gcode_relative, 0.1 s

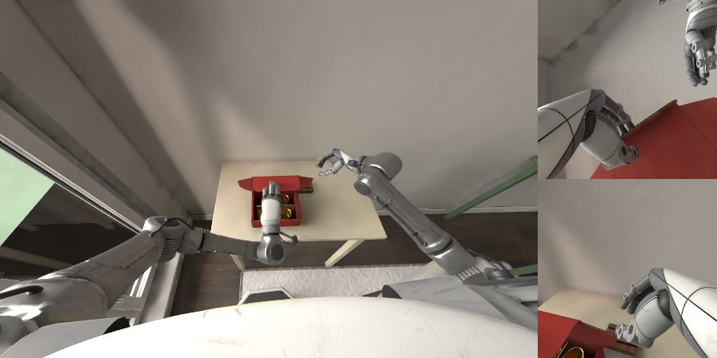R 577 -268 245, 13 56 -81, 99 -12 8, 26, tips 15 30 134, 25 71 136, 7 72 135, -11 43 71. L 521 -67 208, 94 -7 -34, -34 2 -94, 26, tips 15 -29 134, 24 -71 136, 7 -71 136, -11 -43 71. Base. Head -6 53. Camera 129 -10 799, 60 -6 -80, -10 -99 0

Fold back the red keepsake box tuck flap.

T1 G91 G1 X0.4 Y1.0 Z-1.3
T2 G91 G1 X-11.1 Y1.1 Z4.1 A0.0 B0.0 C0.0 S23.1
